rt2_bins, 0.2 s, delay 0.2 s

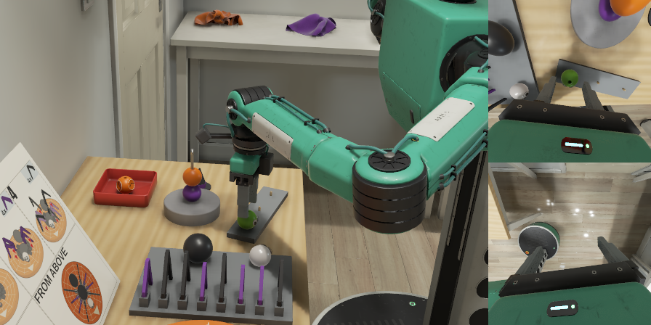R 401 -528 1154, 0 0 -100, 0 -100 0, 110. L 507 178 867, -1 0 -100, -41 -91 0, 54. Base. Camera 692 1273 1493, -14 -89 -43, -99 14 4

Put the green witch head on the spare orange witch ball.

0 128 128 128 128 128 128 0 128 128 118 128 128 128 131 128 128 128
